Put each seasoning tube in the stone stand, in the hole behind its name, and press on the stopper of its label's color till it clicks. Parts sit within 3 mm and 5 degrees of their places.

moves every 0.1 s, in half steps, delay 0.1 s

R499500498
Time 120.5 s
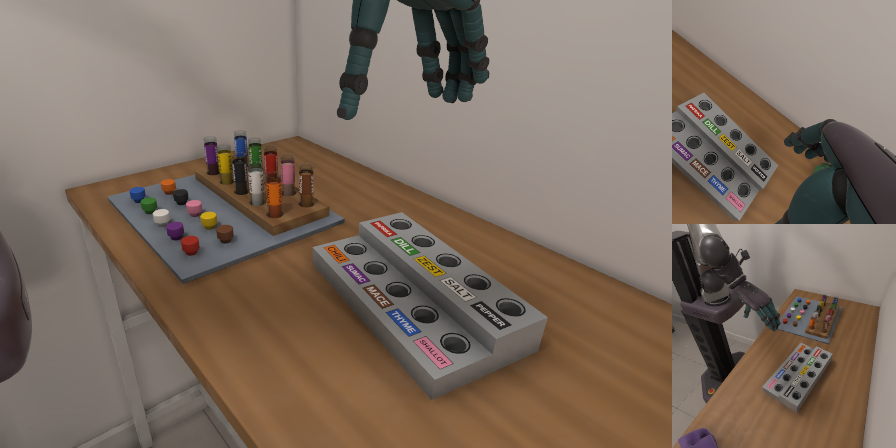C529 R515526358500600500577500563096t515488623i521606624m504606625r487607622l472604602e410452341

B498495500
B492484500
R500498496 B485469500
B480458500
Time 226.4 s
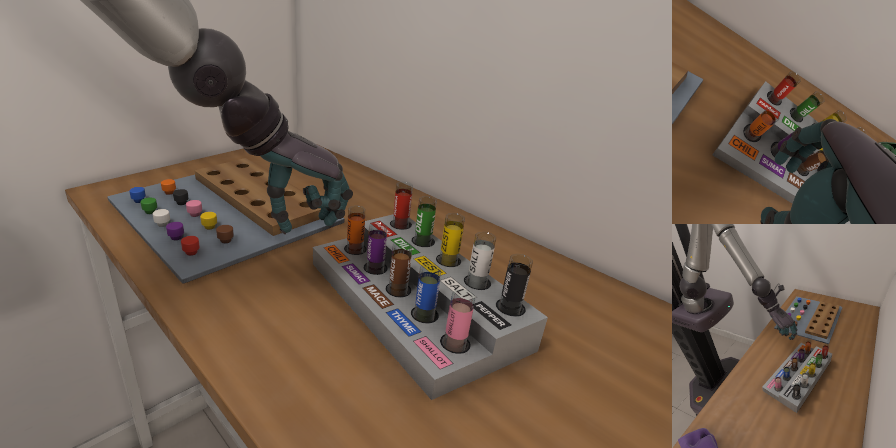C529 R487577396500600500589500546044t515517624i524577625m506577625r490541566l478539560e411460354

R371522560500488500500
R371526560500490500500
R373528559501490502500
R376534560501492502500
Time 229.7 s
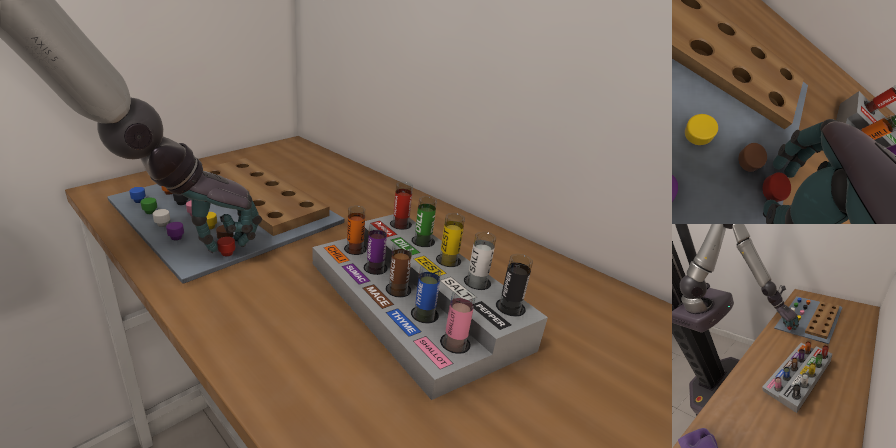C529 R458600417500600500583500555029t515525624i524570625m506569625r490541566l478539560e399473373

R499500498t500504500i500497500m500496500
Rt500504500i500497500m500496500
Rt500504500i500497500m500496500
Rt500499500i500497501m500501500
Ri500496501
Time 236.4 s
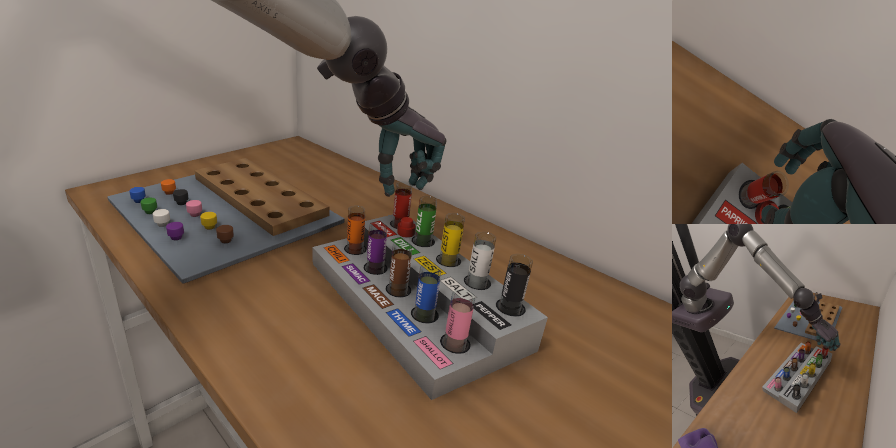C529 R528576423500600500583500555040t514519625i524574626m507574625r490540566l479539559e437480373

R501490497
R502474499497502499500
R500466500490506494500e460512532
R498468501480514488500
R496476500470518482500
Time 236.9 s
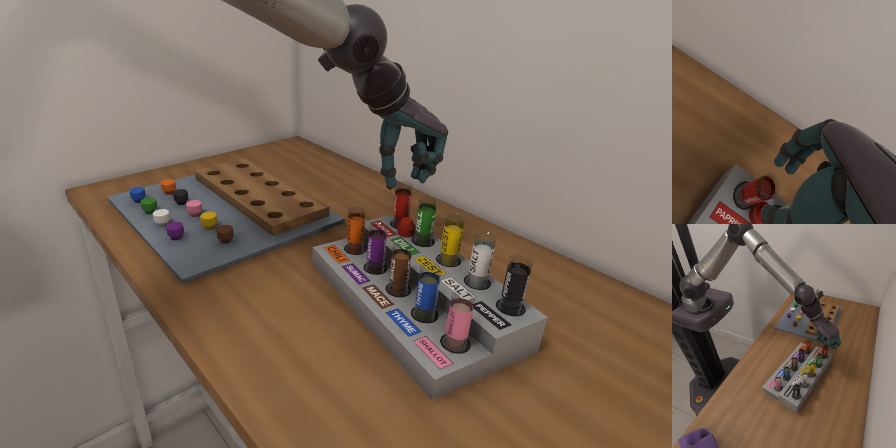C529 R529572423501600497585500553040t514519625i524574626m507574625r490540566l479539559e435480374

R496480500466522477500
R496486497463522476500
R498488496463524476500
R501492493463524476500
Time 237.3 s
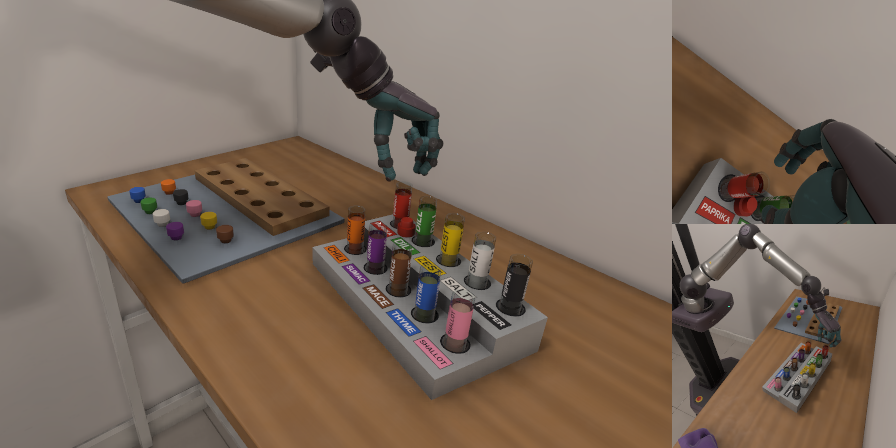C529 R529569422512597477590499543040t514519625i524574626m507574625r490540566l479539559e422490387

R501494493465524476500
R500498491465522476500
R500502491466522477500
R499504489464522478500
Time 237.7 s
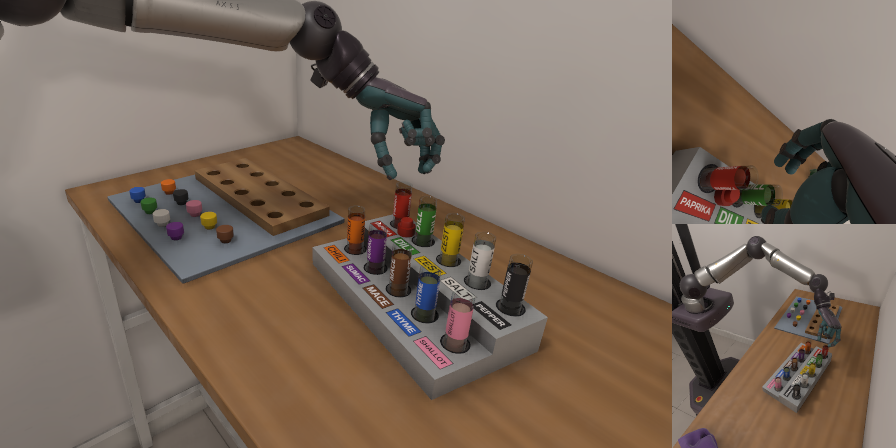C529 R529568420520586453595494529040t514519625i524574626m507574625r490540566l479539559e413509398

R501504488464524478500
R502506486463524476500
R503506485463524476500
R503506485470518482500
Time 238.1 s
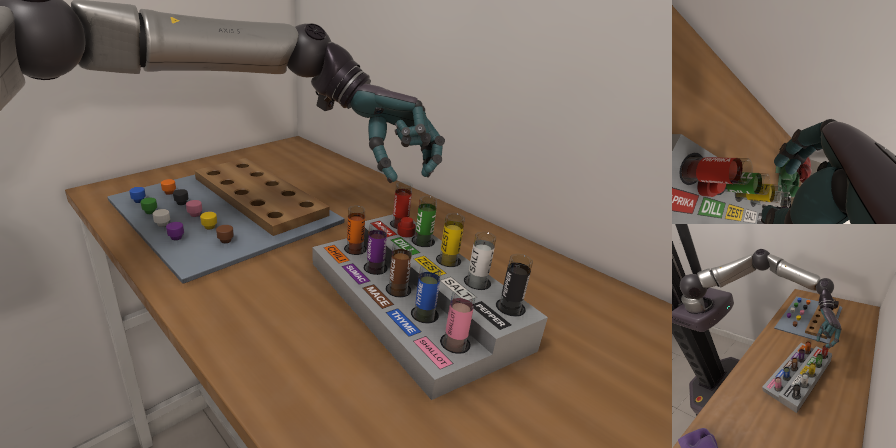C529 R529569418523571433597486518040t514519625i524574626m507574625r490540566l479539559e414524402

hold
R499500494493504495500
hold
R498500496
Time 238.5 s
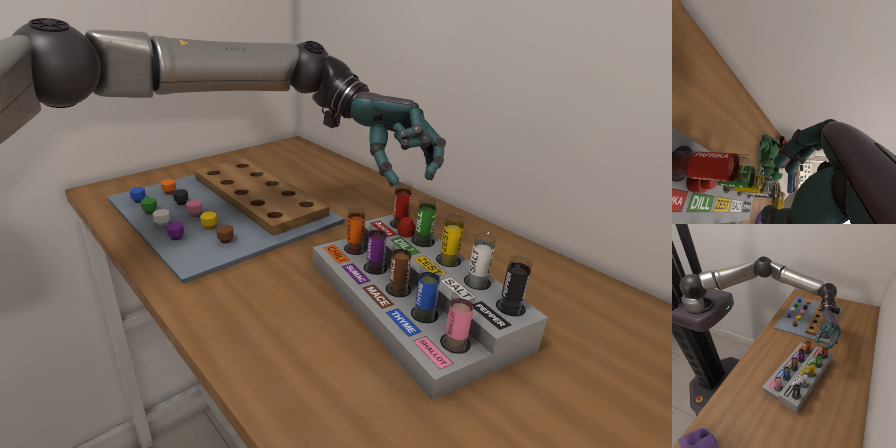C529 R530569417523564427597482515040t514519625i524574626m507574625r490540566l479539559e415529402

hold
Rt501501500i498500500m498505501r500498500l501499501
Rm498507501r499500503l500500503
hold
Rm499507501r499500503l499500503
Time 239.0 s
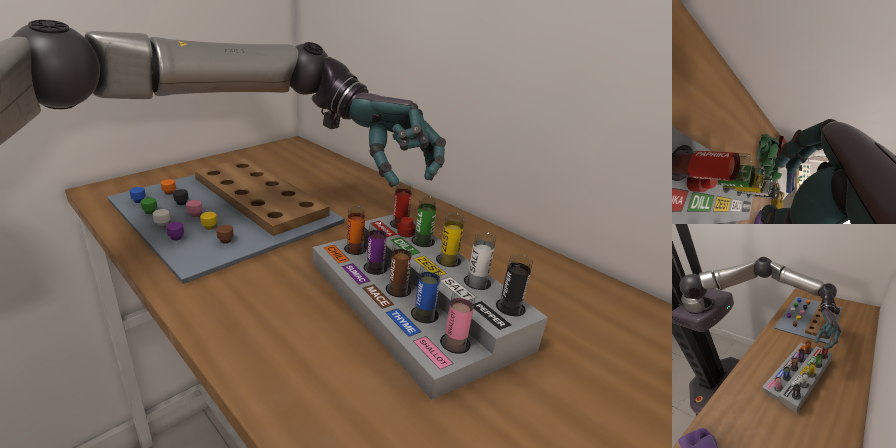C529 R530569417523564427597482515042t515520625i522574626m505580626r490539568l479539561e415530402

Rm500507501r499501503l499500503
Rm500507501r499501504l499500503
Rm500507501l500500503
Rm500507500r500501504l500501503
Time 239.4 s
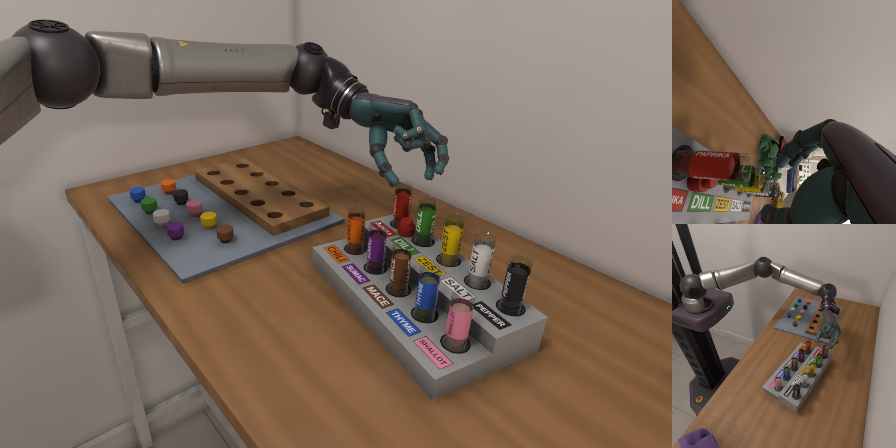C529 R530569417523564427597482515046t515520625i522574626m505588627r488540572l477539565e415530402

Rm500507500r500501504l500501503
Rm500507500l500501503
Rm500507500r500501504l500501503
Rm500507500r500501504l500501503
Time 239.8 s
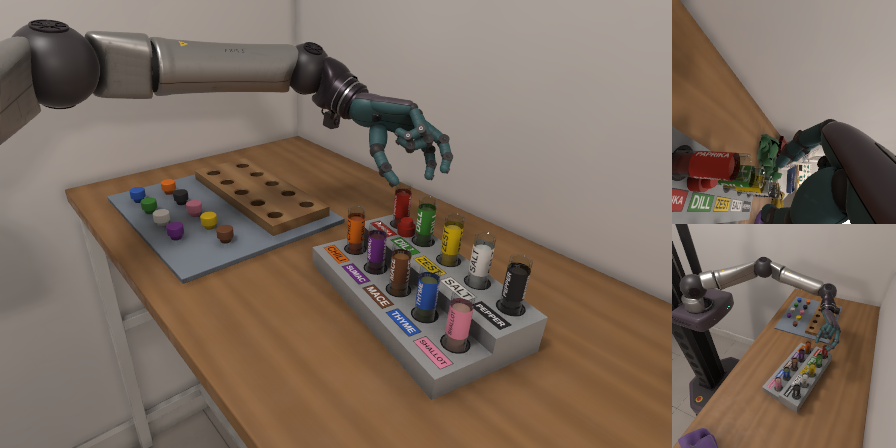C529 R530569417523564427597482515051t515520625i522574626m504597628r488541576l477540569e415530402

Rm500507499r500502504l500501503
Rm500507499r500502504l500501503
Rm500507499r500502504l500501503
Rt500499499i499501500
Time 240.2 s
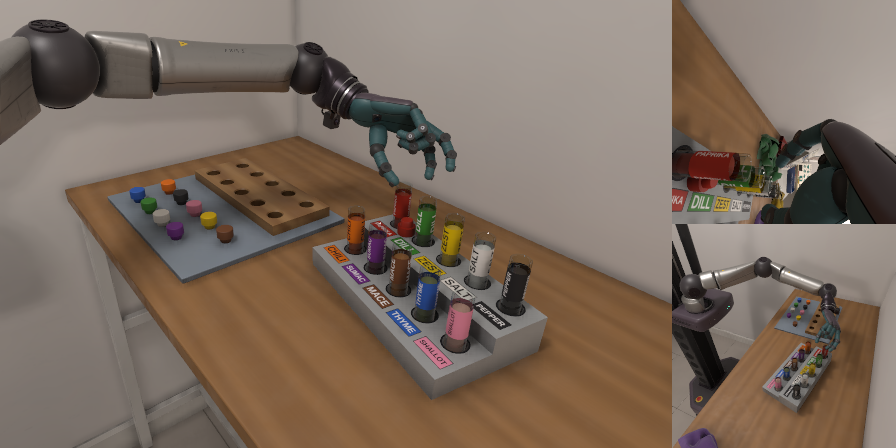C529 R530569417523564427597482515055t515520625i522574626m504606627r488543582l477541573e415530402

Rt500492501i499509502r500501505l500501502
Rt499481501i500520501m500499499r500509521l500504513
Rt500473499i500527499m500498499r500532535l500520530
Rt500476497i500519498m500498499r499548533l496543531
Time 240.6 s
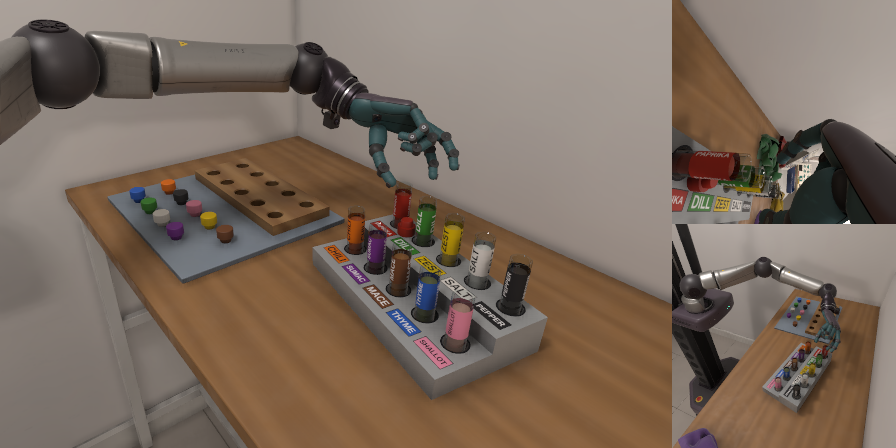C529 R530569417523564427597482515076t515507626i521589627m504608626r489548598l478543583e415530402

Ri500512497r499549516l493552516
Rl496539499
Rr500516498l499519494
Rl501509495
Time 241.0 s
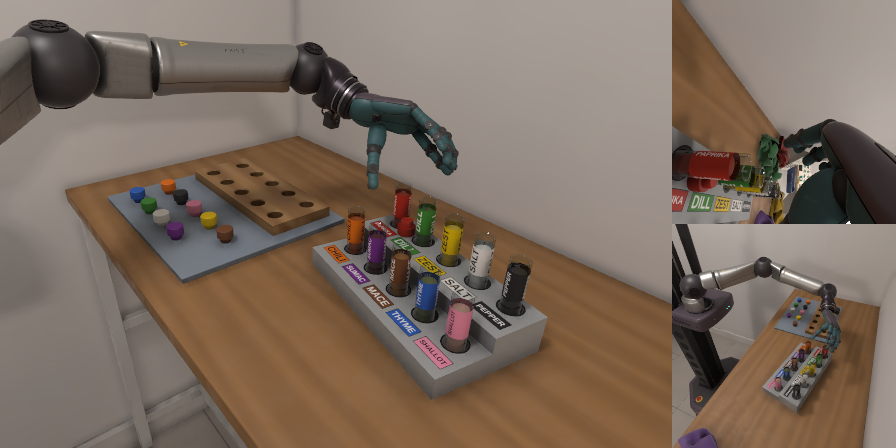C529 R530569417523564427597482515096t515488623i521604625m504607625r488602623l472597606e415530402

hold
hold
hold
Rt502506501m500507498r499507498l498502499
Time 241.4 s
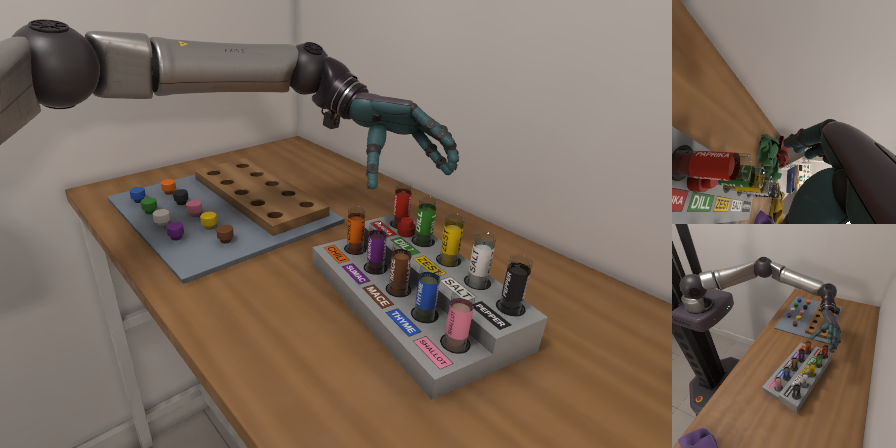C529 R530569417523564427597482515096t515488623i521604625m504607625r488606622l473603603e415530402

Rt503515503i501497501r498507498l497502499
Rt503516503i501493502m500507498r498506498l496501499
Rt502516502m500507498r498506497l497501499
Rt501512501i500497501m500507498r499506497
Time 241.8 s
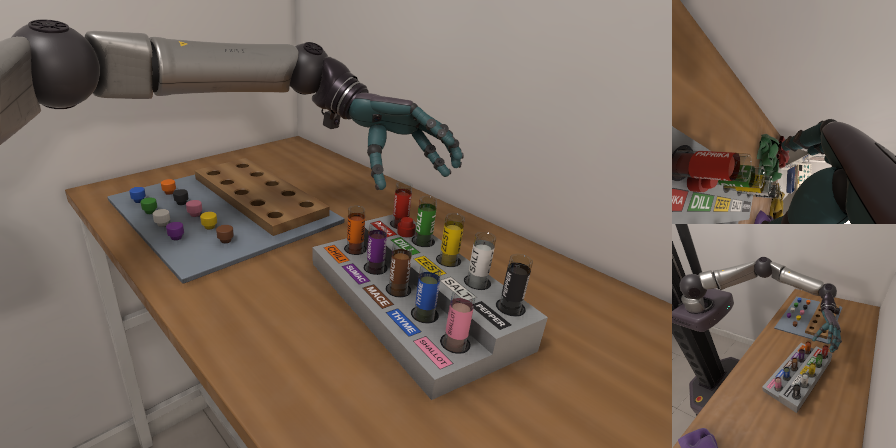C529 R530569417523564427597482515086t518504626i522596627m504615623r486615619l469602604e415530402

Rt501509500m500507498r499506497l499502499
Rt501508499m500507497r499506497
Rt501507499i501500500m500507497r499506497
Ri500499500m500506497r499506497l499502499
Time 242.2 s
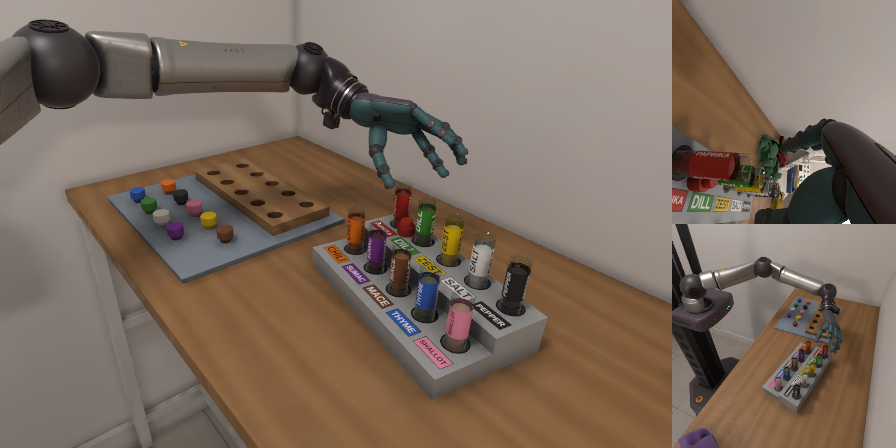C529 R530569417523564427597482515080t519516625i522596627m504625620r484623615l468604603e415530402

Rm500506497r500506496l499502499
Ri500497501m500506497r500506496
Ri500496501m500506497r500506496l500502499
Rm500506497r499506496l500502499
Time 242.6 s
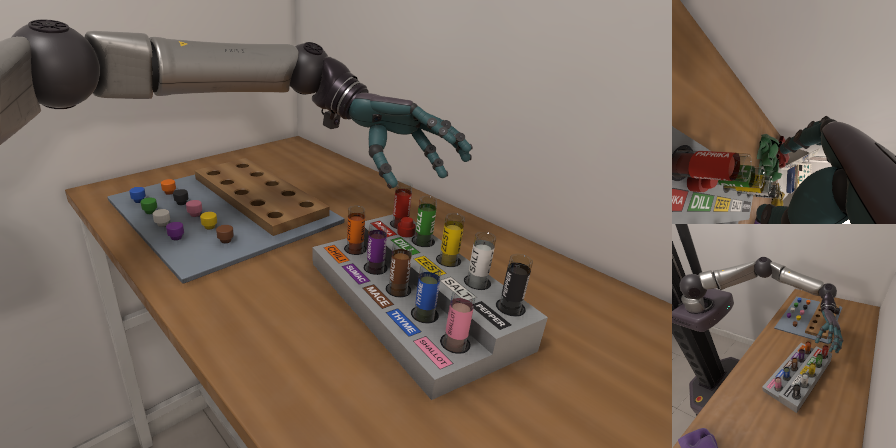C529 R530569417523564427597482515080t520518625i522593628m504632616r484630610l467606602e415530402

Ri499500500m500506496r499506496
R501500497499500503500i500503499m500506496r499505495l499502499
R501506497498496505500t500501499m500505497r500505495l499502499
R501510497498494510500r500505495
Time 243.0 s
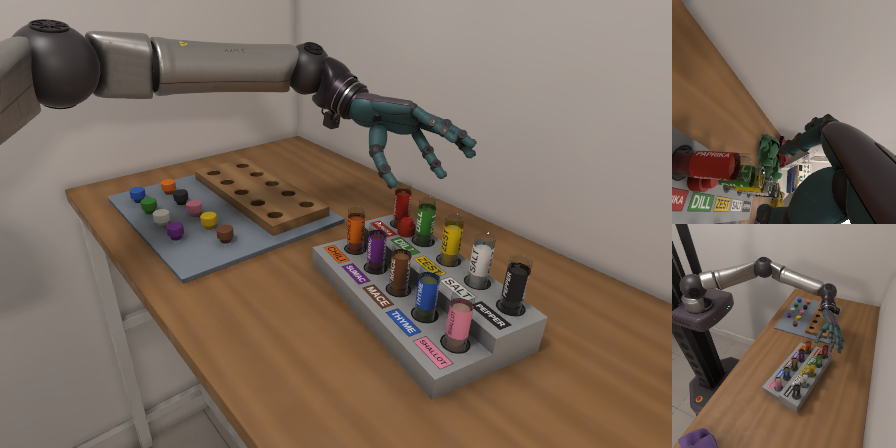C529 R530569417522564426597483515082t520518625i522591628m504640611r483637605l467608600e416529402

R500512496497492511500m500502499r500505495l500502499
R501512497498492513500i500503500m500502499r499504496l500502499
R502512495497492511500t500501500m500502499l500502499
R503512496498492513500t500502500m500502499
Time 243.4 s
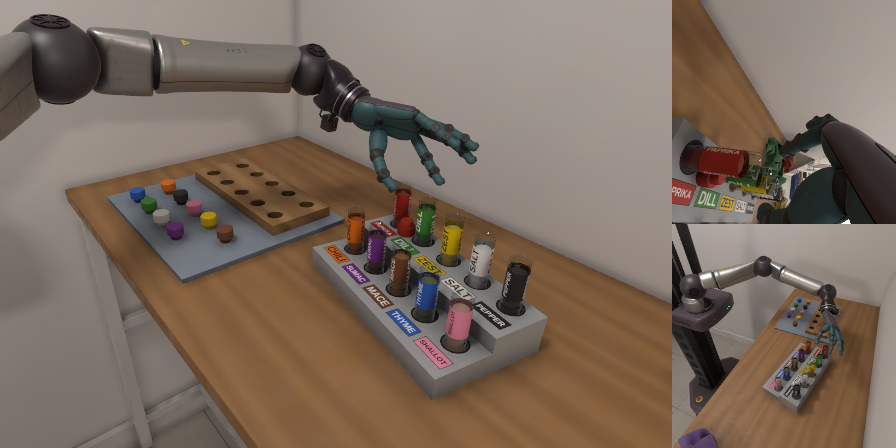C529 R530572416521564426598490520084t520519624i522593628m504643610r482643599l467610599e416528402

R500512496498492513500t500501500m500502499r500501499l499502499
R501512497498492513500i500498500m500502499r500501499
R500514496497492511500t500499500m500502499r500501499
R500514496t500498500i500498500m500502498r500501499l500502498
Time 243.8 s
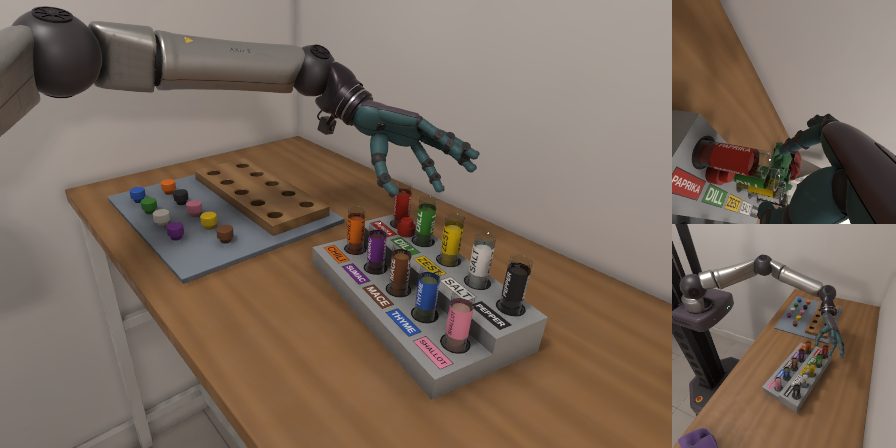C529 R530574416520564426597498525084t520520624i522591628m504645609r482644598l466612597e417526402

R500514496i500497500m500502498r500501499l500502498
R501514497t500498500i500496500m500502498
R501514497i500496500m500501500l499502498
R501514497i500496500m500501500l499503498e501518502
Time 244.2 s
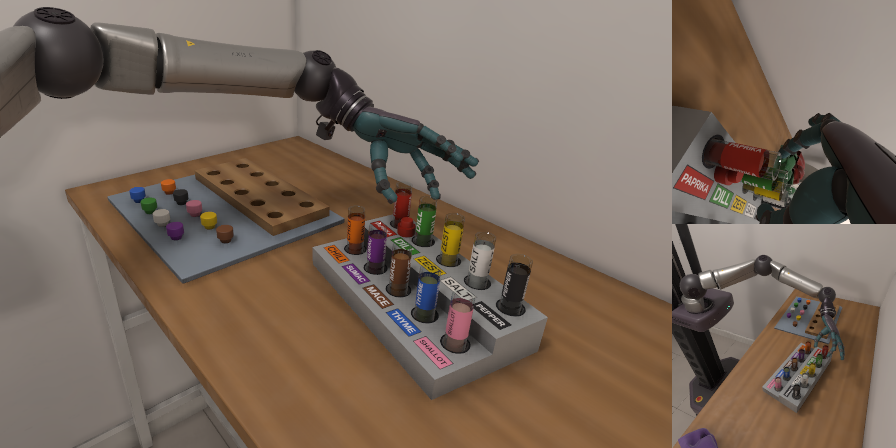C529 R530577416520564426597499526085t520518624i522587628m504648606r482645598l465614595e417527402

R498512496t500499500i500496500m500501500l499503497
R498512496i500496500m500502498l499502498
R498512496m500502498l499502498
R501514497i500498500m500502498l499502498
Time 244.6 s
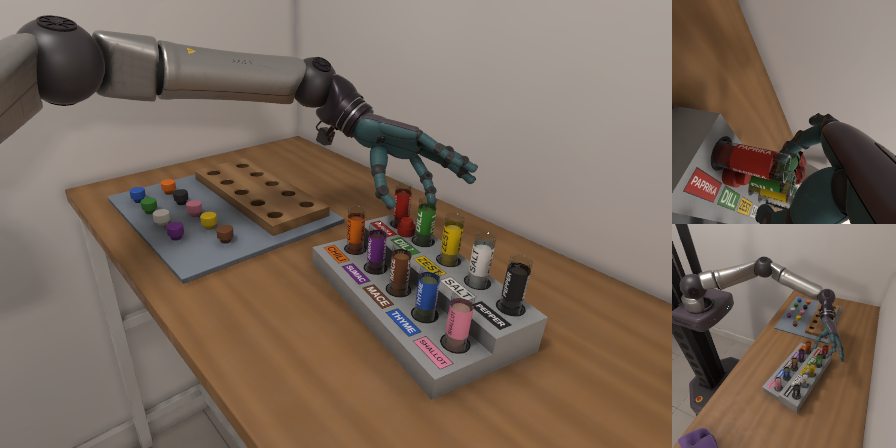C529 R530579416521564426597499526084t520517624i522583628m504650605r482645598l465615594e417529402

R501514497t501499500i500498500
R501514497m500501499l499502498
R499512498m500501499l500502498
R499512498
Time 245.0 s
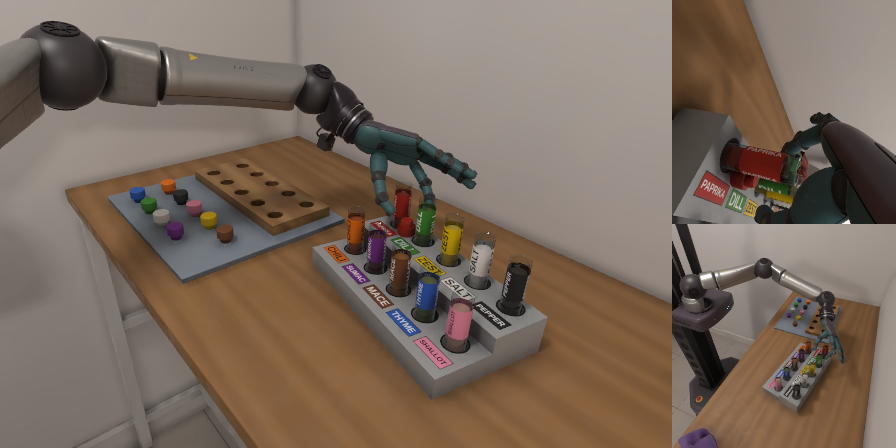C529 R530582416520564426597499526085t521516624i521581628m504651604r482645598l464617592e417530402

R499512498t501500500l500502498
R500514496l499502498
R498514496t502500500
R498514496t502499500l499501498
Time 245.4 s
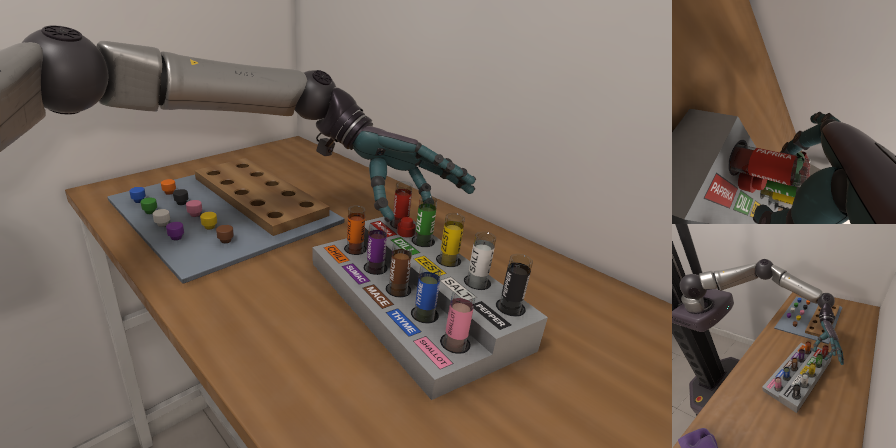C529 R530584416520564426597499526085t522516624i521581628m504651604r482645598l464619591e418532402

R499512498t502499500l499502498
Rt502499500
Rt503499500l499502498
Rt503499500l500502498
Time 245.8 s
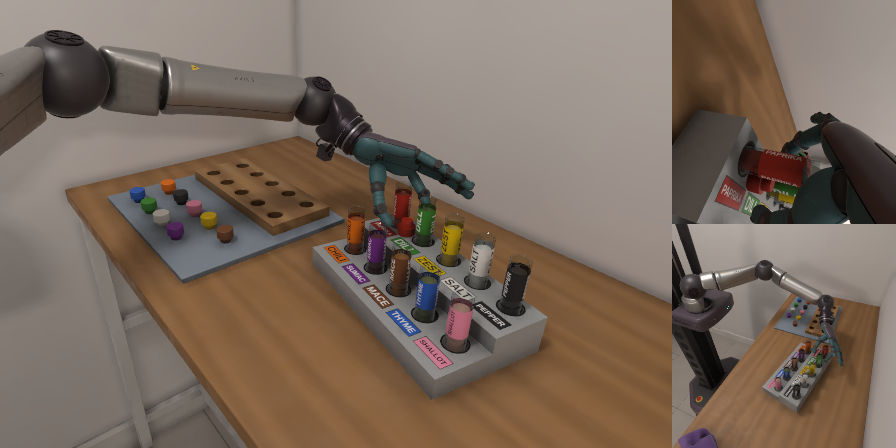C529 R530586416520564426597499526086t525515624i521581628m504651604r482645598l463620589e418533402

Rl500501498
Rt502499500
Rt500493500i500503499l499501498
Rt498495500i500496499l499502498
Rt498500501m500501500l499502498
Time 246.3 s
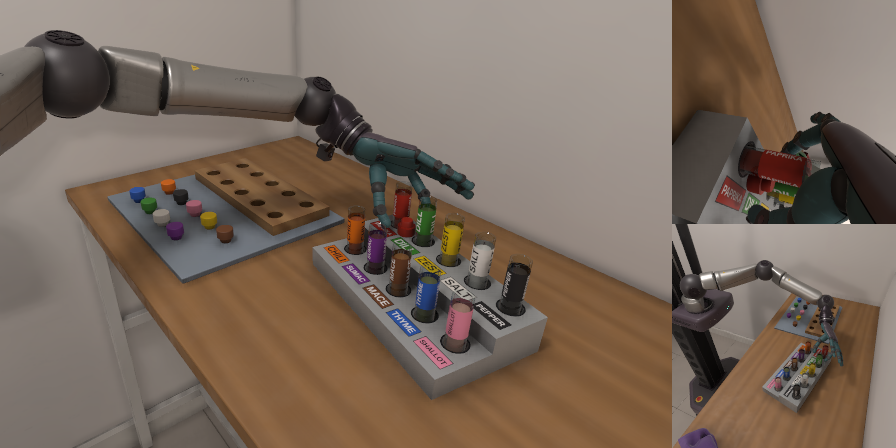C529 R530586416520564426597499526091t527510624i521582627m504651604r482645598l463620590e418533402

Rt499501501i500493500
Rt499500501i500495500m500501499l499501498
Rt499497501m500501499
Rt499495500l500501498
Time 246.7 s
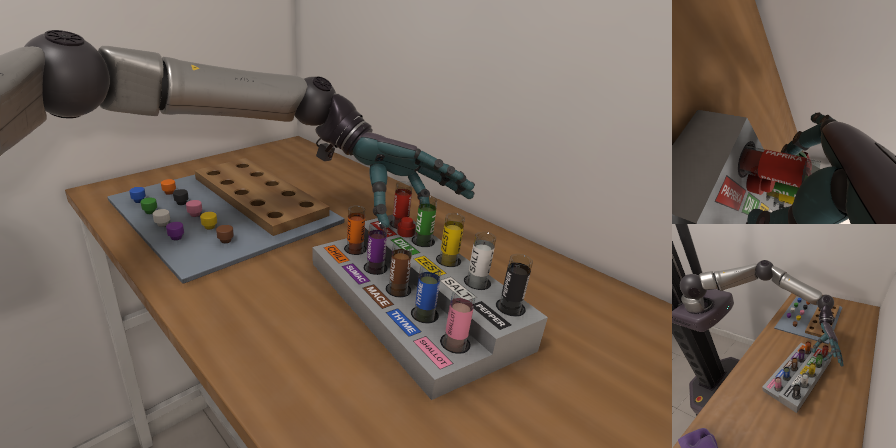C529 R530586416520564426597499526089t525510625i521574627m504653603r482645598l462621588e418533402

Rt499495500l500502498
Rt498495500i500500499m500500499l500502498
Rt497495500m500501499
Rt496495500i500499500m501500500l499501498
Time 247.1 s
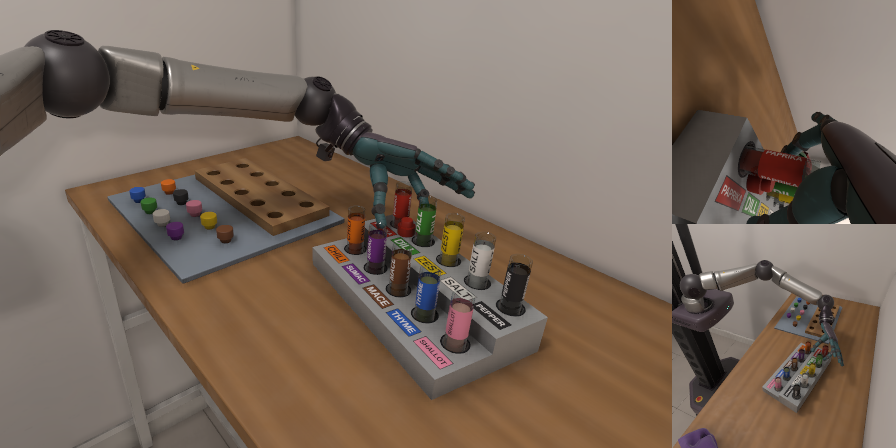C529 R530586416520564426597499526095t523504626i521573626m504653602r482645598l463622587e418533402

Rt496495500i500498500m500499501l499501498
Rt496496499i500498499m500501499
Rt495498499i500499499m500500499l500502498
Rl500502498
